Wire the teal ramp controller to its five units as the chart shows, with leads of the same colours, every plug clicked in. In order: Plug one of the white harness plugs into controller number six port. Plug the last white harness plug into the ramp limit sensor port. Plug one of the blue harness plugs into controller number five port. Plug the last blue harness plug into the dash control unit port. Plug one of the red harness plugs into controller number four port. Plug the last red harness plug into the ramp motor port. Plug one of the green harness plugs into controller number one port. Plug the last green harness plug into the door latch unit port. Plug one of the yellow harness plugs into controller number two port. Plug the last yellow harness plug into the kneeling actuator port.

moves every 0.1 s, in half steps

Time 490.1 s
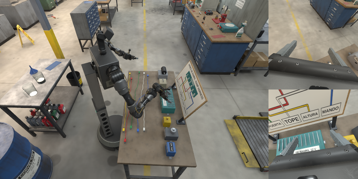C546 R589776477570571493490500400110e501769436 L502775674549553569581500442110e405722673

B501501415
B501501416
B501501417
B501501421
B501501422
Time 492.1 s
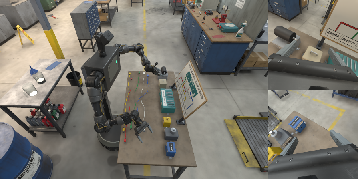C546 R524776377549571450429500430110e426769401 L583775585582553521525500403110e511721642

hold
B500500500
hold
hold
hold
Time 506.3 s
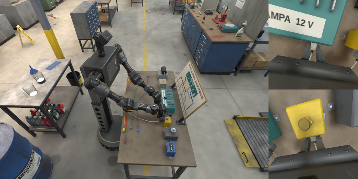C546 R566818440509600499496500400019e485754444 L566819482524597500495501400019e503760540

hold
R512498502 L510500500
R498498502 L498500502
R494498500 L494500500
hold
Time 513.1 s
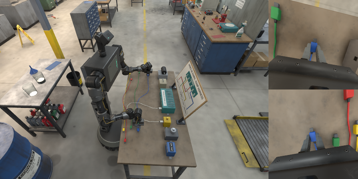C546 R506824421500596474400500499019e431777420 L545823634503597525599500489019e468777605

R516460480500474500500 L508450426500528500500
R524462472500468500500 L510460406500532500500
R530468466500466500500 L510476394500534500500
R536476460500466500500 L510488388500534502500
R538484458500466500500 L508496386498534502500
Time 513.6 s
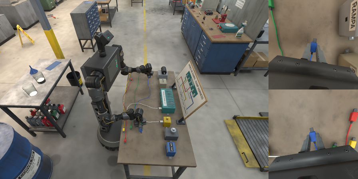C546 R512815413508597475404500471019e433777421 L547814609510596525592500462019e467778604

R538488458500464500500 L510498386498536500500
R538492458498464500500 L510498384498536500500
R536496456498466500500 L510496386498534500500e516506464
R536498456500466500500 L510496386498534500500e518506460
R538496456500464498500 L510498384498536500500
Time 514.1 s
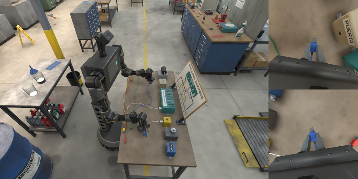C546 R522813401515597479419500441019e440777427 L549813579517597520575500434019e470779597

R538496456498464500500 L508498386500536500500
R538496456498466500500 L508496386500534500500
R536496458500466500500 L508498386498534500500
R536496458500464500500 L508498386498534500500
R536496458500464498500 L508496386498536500500
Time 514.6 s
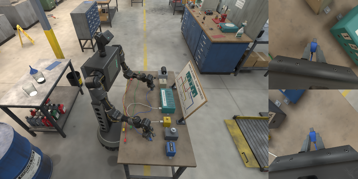C546 R533812389521597485443500418019e452774430 L551812548522597513550500414019e479779586

R536496458500466498500 L508496388498534500500
R536496458500466500500 L508496386498534500500
R536498458498466500500 L508496388500534500500
R538500460498466500500 L508498388500534500500
R540504462500466500500 L508498388498534500500
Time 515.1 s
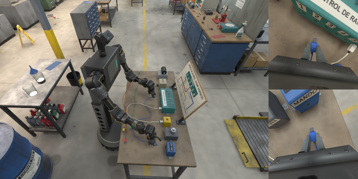C546 R543812378525597492472499404019e464766424 L553812517525597506520501402019e487776569

R538506464500466500500 L512502392498534500500
R536510470500470498500 L516510398500532500500
R536518478500480498500 L522522424500524500500
R534524486500490500500 L528530452498514500500
R526520492 L524528478
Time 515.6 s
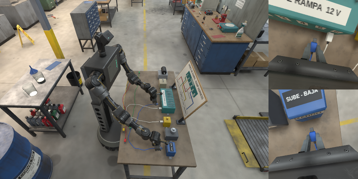C546 R553816371526597499495500400019e474755414 L558816494526597500496501400019e494770554

R514512498 L518518496
R506506502 L508508504
hold
L500500500
hold
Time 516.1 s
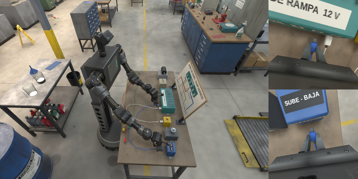C546 R555818371526597498495500400019e476752412 L561818493526597499496500400019e495769553

hold
R508500500500498500500 L508500504
R516498498 L516498506
R520498498 L518498504
R518498498 L516500502
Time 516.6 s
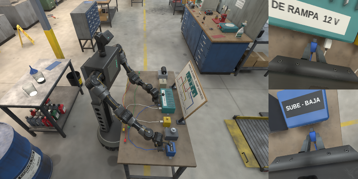C546 R557818370526597499496500400019e479748411 L564818494526597499496500400019e497768552

R518498500 L516500500
R518498500 L518500500
R522500500 L520500500
R524498498 L524498500500500498500
R522498498500500498500 L532498498
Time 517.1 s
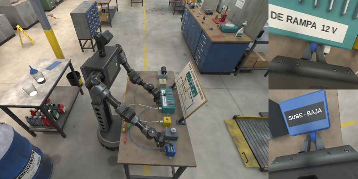C546 R562818370525597499496500400019e486737407 L567819494525597499495500400019e500766550

R518498500e534444490 L536498498
R518498500e524462496 L530498498
R518498502e510492504 L528498500
R518498500e502500500 L528498498
Re500498498
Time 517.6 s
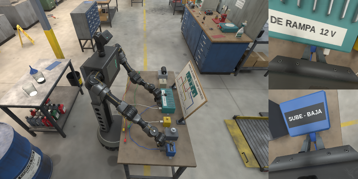C546 R562818370525597499495500400019e490730406 L569819494524597500495501400019e501764549

hold
hold
hold
hold
hold
R518498500e494528512 L526498498
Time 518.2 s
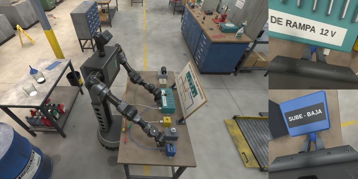C546 R562818370525597499495500400019e490730406 L569819494524597500495501400019e501764549

R514498502e486552522 L524500498
Re486540518
hold
R514498502
hold
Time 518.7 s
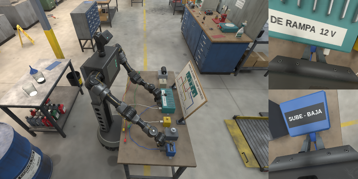C546 R562818370525597499495500400019e488736409 L569819494524597500496501400019e501764549

hold
L516500500
L510500500
L504500500
L500500500
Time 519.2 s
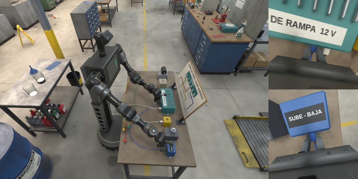C546 R562818370525597499495500400019e487737409 L569819494526597499495500400019e501765550

L498498498
hold
hold
L502500500
hold
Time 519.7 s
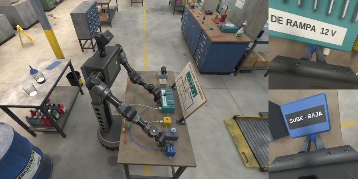C546 R563818370525597499495500400019e488737409 L569819494526596499496500400019e500766550

hold
R506498500
L502502500500500500516
hold
hold
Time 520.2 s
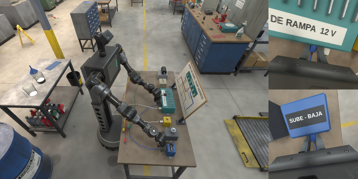C546 R563818370526597499496500400019e488736409 L569819494526596499496500400031e500765550

L500500500
hold
R510498502500500496500
R516498502500500494500
R520498502500500492500 L502502502
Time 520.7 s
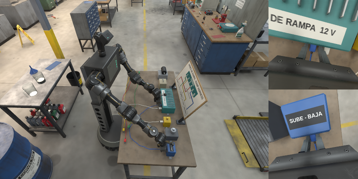C546 R563818370527596499495500400019e488735408 L568818494526596499495500400035e500765550

R522496502e512468488
Re510474490
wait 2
L504502500
hold
L506504500
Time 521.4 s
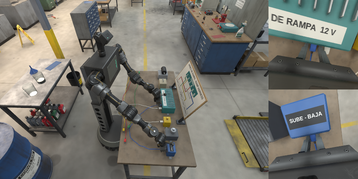C546 R563818370527596499495500400019e490730406 L568818494527596499495500400035e500766550

L508506500
L508504500
hold
hold
R512496500e470548502
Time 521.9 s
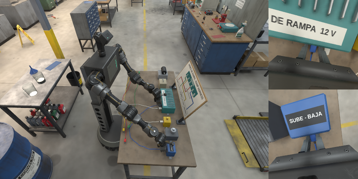C546 R563818370526596499495500400019e490730406 L569819494527596499495500400035e501765550

R502496502e448576506
R498496502e460556504
R498496502e482522504 L500500500
Re494506502
R498496502
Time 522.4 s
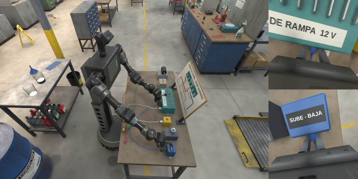C546 R563819370529596499495500400019e483741407 L570819494526597499496500400035e501765550

L498500500
R498498502500500500500 B500500500
L498498500
hold
hold
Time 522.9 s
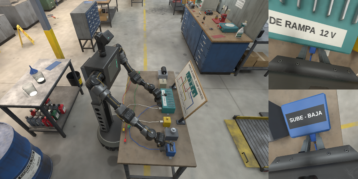C546 R563819370529596498495500400019e483741407 L570819494526596499496500400035e501765550

hold
hold
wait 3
R498498500500500500516
hold
hold
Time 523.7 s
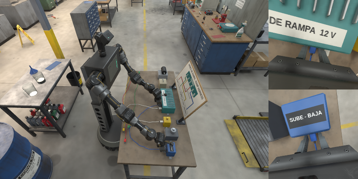C546 R563818370529596498495500400035e483741407 L569819494526596499496500400035e501765550

R500500500
R500494502 L498496500
R496482502 L496490502
R486468502500502498500 L494480502
R470454502500510498500 L492470502
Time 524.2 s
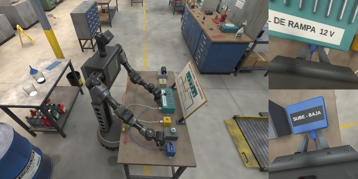C546 R561813370530596498494500400035e480746409 L569816494526597499496500400035e500766550

R450456502502520500500 L486462510500498498500
R428468504502530502500 L478460526498490496500
R414482506500536502500 L472466542496484494500
R408496508500538500500 L468478556496480494500
R408502508502538500500 L464490566496480494500
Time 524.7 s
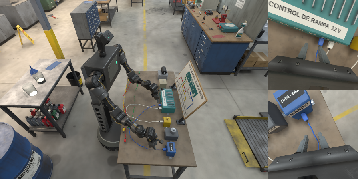C546 R540807372528596490465500406035e465764420 L562808504531595499508497400035e495771559

R408506508502538502500 L462498568496478494500
R406508508500540502500 L464502568496478494500
R406508508500540502500 L464504568498478496500
R406508508502538502500 L464504568498478496500
R408508508502538500500 L464504568496480496500
